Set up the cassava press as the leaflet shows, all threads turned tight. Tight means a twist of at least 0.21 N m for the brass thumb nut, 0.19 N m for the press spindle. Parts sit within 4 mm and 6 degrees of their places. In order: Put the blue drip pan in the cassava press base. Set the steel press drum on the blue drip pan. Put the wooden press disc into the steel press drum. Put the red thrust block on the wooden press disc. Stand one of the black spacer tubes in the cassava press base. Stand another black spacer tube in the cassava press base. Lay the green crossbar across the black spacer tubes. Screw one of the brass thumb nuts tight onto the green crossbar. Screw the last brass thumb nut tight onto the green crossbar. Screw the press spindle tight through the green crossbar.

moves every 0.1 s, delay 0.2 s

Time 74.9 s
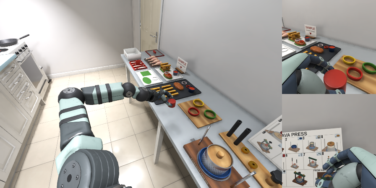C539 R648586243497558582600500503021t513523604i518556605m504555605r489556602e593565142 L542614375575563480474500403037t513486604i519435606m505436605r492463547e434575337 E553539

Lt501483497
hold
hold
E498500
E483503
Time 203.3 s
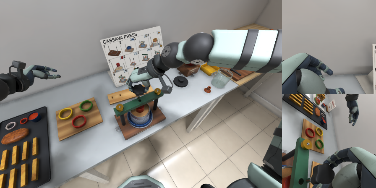C550 R499588332499600509402497518039t513513605i520564605m505566606r491536547e583524290 L412582346561557555567500426020t513483605i513438606m506464562r492466555e377560236 E495550

R503499498495500497500
R503498498495500497500
hold
R501499499
hold
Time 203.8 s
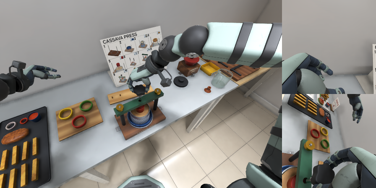C550 R500587331504600500402504518039t513513605i520564605m505566606r491536547e580523290 L412582346561557555567500426020t513483605i513438606m506464562r492466555e377560236 E495550

hold
R501501498501500500500
R502503497503500501500
R502504497505500502500
R501504499
R500504500
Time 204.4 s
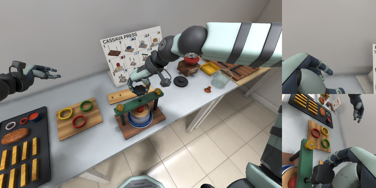C550 R500588331504600502402503518039t513513605i520564605m505566606r491536547e582523290 L412582346561557555567500426020t513483605i513438606m506464562r492466555e377560236 E495550

R500503501
R500503501
R500503499
R501504498
R502504498
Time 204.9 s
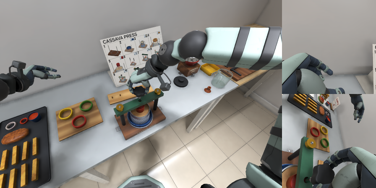C550 R499591331503600504402502518039t513513605i520564605m505566606r491536547e581524291 L412582346561557555567500426020t513483605i513438606m506464562r492466555e377560236 E495550

R502505499
R501505499
R501505499
R501505499
R501505498
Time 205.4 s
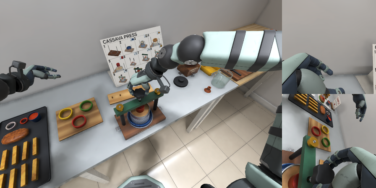C550 R499593331503600504402502518039t513513605i520564605m505566606r491536547e581525292 L412582346561557555567500426020t513483605i513438606m506464562r492466555e377560236 E495550

R501505498
R501504499
R501502499
R501499499
hold
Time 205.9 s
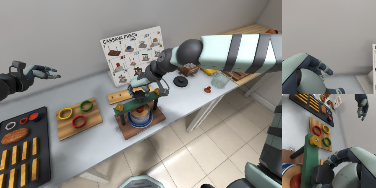C550 R499596331502600504402502518039t513513605i520563605m505565606r491536547e581526293 L412582346561557555567500426020t513483605i513438606m506464562r492466555e376560237 E495550

hold
hold
hold
hold
R500501502498500502500t501517497i499494499m500493499
R500502504495500503500t500504500i500498500m500498500
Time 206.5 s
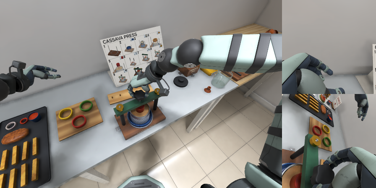C550 R499596331503600504402502518039t513513605i520563605m505565606r491536547e581526292 L412582346561557555567500426020t513483605i513438606m506464562r492466555e376560237 E495550

R497501504496500502500t499500500i500501500m500501500
R492502502t499500500i500501500m500501500
R487502495i500502500m500502500
R482501489t499504500i500502500m500502500
R477500491t500507500i500504500m500505500
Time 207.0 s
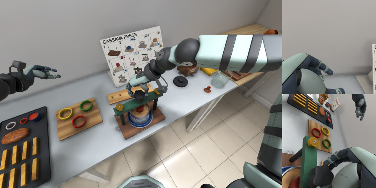C550 R496596332500600499402500519051t512502604i520564605m505566606r491536547e579527295 L412582346561557555567500426020t513483605i513438606m506464562r492466555e376560237 E495550

R473500500t500508500i500507500m500507500r500499503
R477501513t496507500i500510500m500509500r500499504
R485501523t492505501i500509500m500508500r500500505
R501502527t490503501m500504500r501499505
R515502524t488498500
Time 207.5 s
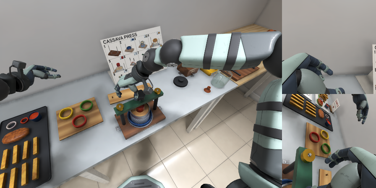C550 R486596334500600499402500519057t522506604i520575605m505576606r491535550e570527299 L412582347561557555567500426020t513483605i513438606m506464562r492466555e377560238 E495550

R526502511t489495499r500499503
R528501495t492492499
R520499482t497493499
R508499475t501494500
R496500476500500500500t505496500
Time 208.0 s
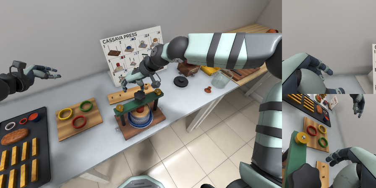C550 R494597336500600500402500518062t504503604i520577605m505577606r491534555e576528296 L412582346561557555567500426020t513483605i513438606m506464562r492466555e376560236 E495550

R487500481t509500501e497501502
R479499490t511505502
R475500500t509509502
R478500512t502512501
R486500522t496513501
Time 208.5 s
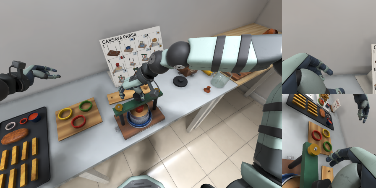C550 R488597330500600499402500518072t519492603i520577605m505577606r491534555e573527297 L412582346561557555567500426020t513483605i513438606m506464562r492466555e375560237 E495550

R500501527t491511501
R514502525t487505501
R526503513t487499500
R530503498t490493499
R522502483t495489499
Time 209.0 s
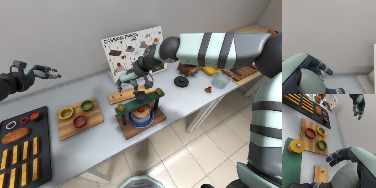C550 R490597339500600499402500519051t513513605i520577605m505577606r491534555e573529298 L412582346561557555567499426020t513483605i513438606m506464562r492466555e378560236 E495550

R509499475t500489500
R496499475t505491500
R486499479t508496501
R478499489t511502501
R474499500t509507502
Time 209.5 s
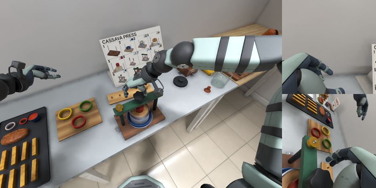C550 R493598330500600499402500518071t506493603i520577605m505577606r491534555e577527295 L412582346561557555567500426020t513483605i513438606m506464562r492466555e376560236 E495550

R478499513t502510501
R487500522t496511501
R501501526t494509501
R514502525t489505501
R525503513t488498500e513507501
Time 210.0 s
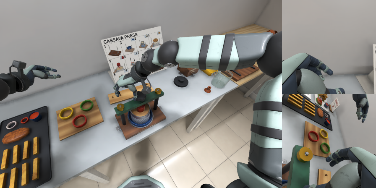C550 R486598336500600499402500519058t525507604i520577605m505577606r491534555e570528299 L412582347561557555567500426020t513483605i513438606m506464562r492466555e378560238 E495550

R530503499t487491500
R524503484t491485499
R512502474t497484499
R497501473t504488499
R486499479t508494500
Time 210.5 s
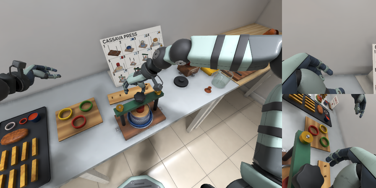C550 R495599333499600499402500518066t501499603i520577605m505577606r491534555e577528296 L412582346561557555567500426020t513483605i513438606m506464562r492466555e376560236 E495550

R478499490t510499501
R475499501t509505502
R479500513t503509502
R487500522t496511502
R500501526t494510501
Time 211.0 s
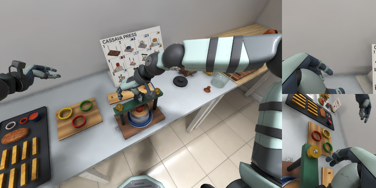C550 R487599331500600499402500518072t523493603i520577605m505577606r491534555e571528299 L412582347561557555567500426020t513483605i513438606m506464562r492466555e376560238 E495550

R514502526t488508501
R526503515t486500500
R531504500t487492500
R524504484t488485499
R512502474t495482499e515500495
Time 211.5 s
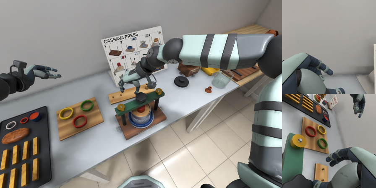C550 R493599339500600500402500519049t511516604i520577605m505577606r491534555e575529297 L413582346561557555567499426020t513483605i513438606m506464562r492466555e378560236 E495550

R498500473t501486499
R486500478t506492500
R478500489t509498502
R474499499t513504503
R471499510t514512504
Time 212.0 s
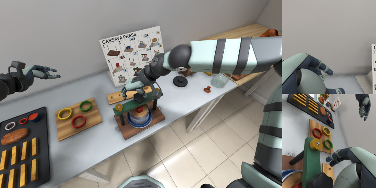C550 R490600330500600499402500519080t502484600i520577605m505577606r491534555e574528297 L411582346561557555567500426020t513483605i513438606m506464562r492466555e375560236 E495550

R470499519t513520505
R480499526t508527506
R494500530t500531507
R519509518t498525502
R536510502t491522501
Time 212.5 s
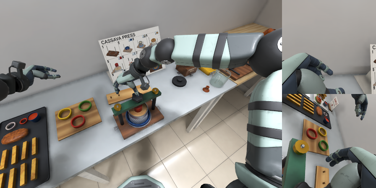C550 R486598341501600499402501518075t526489602i520577605m505577606r491534555e566529301 L411582347561557555567500426020t513483605i513438606m506464562r492466555e376560238 E495550

R534511484t485518500
R525512473t484508500e530504492
R515512478t489496501e521505495
R509511488t493485504
R507510493t497478505
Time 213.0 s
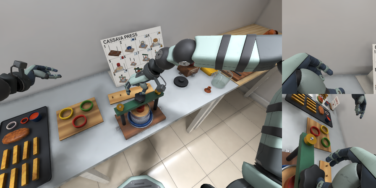C550 R498597334499600500402499518039t511526599i520577605m505577606r491534555e580528295 L412582346561557555567500426020t513483605i513438606m506464562r492466555e376560237 E495550

Rt499473504
Rt501469503
Rt503467501
Rt505466499
R508514500t508466497
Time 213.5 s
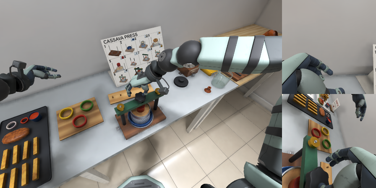C550 R498596333499600501402499518048t506516603i520577605m505577606r491534555e582528295 L412582347561557555567500426020t513483605i513438606m506464562r492466555e377560238 E495550

Rt508473496
R502499500t503504501
R499493497t499515503
R498490497
R500490499t499508501
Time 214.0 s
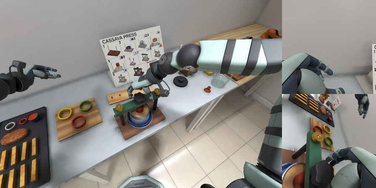C550 R499599332500600499402500518072t513493604i520577605m505577606r491534555e581528294 L412582346561557555567500426020t513483605i513438606m506464562r492466555e376560236 E495550

R502492500
R502496500
R502501500
R501506499
R501509498
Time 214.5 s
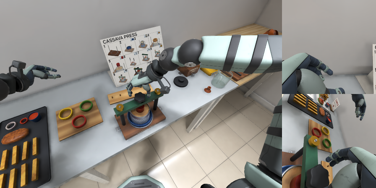C550 R499596332500600499402500518064t512501605i520577605m505577606r491534555e582527293 L412582346561557555567500426020t513483605i513438606m506464562r492466555e376560236 E495550

R501509499
R501506499
hold
hold
hold
